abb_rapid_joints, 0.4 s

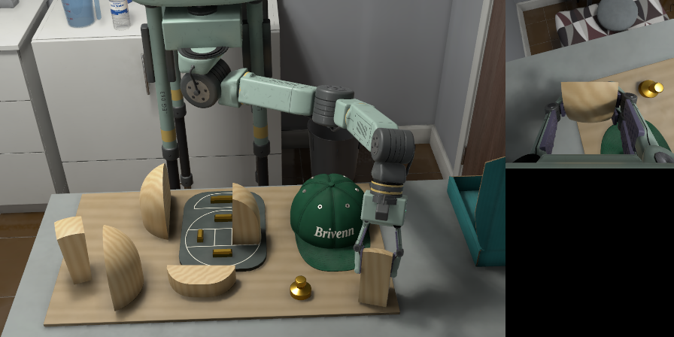R joints -68 90 68 62 90 83 22, 841 365 903, 45 -13 -88, -28 -96 0, 57. Torso joints 577. Base. Camera 1820 138 1898, -80 -1 -60, 1 100 -4
MoveAbsJ [-67.6,90.0,68.2,62.3,89.7,83.0,22.2], vmax, fine, tool0;
g_MoveTo 57.3;
Set_torso [576.6];
Set_base [0.0,0.0,0.0];

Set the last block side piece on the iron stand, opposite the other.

MoveAbsJ [-66.0,93.7,67.4,70.9,93.8,84.2,0.3], vmax, fine, tool0;
g_MoveTo 47.8;
Set_base [0.0,0.1,0.0];
